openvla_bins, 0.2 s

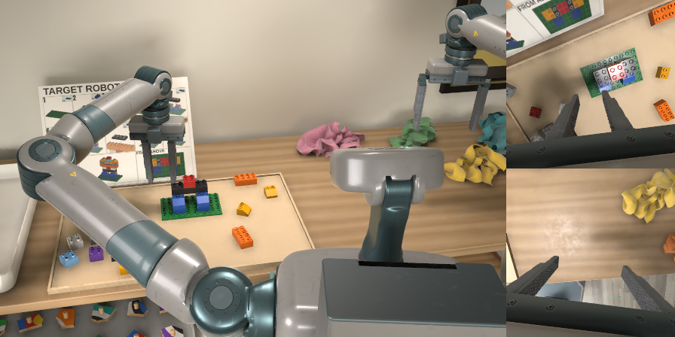R 477 -109 1342, -1 86 52, 100 3 -3, 128. L -234 21 1384, -1 85 53, 100 2 -2, 46. Base. Camera 859, 1 -86 -52

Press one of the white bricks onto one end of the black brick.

128 128 128 128 128 128 255 97 153 122 126 150 141 92 128 128 128
